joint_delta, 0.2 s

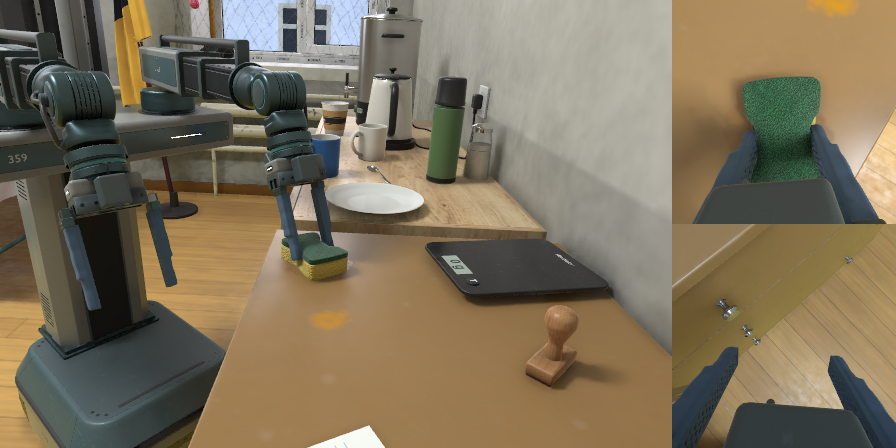R joints 7 42 72 0 -63 0, 666 -247 27, 44 -6 -89, -13 -99 0, 80. L joints -14 85 116 0 -65 1, 733 -2 25, 42 -10 -90, -23 -97 0, 45. Torso joints 551. Camera 1181 -469 320, -61 70 -37, 75 66 4

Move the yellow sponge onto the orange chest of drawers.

R500500500500501500500 L535503502515498462498
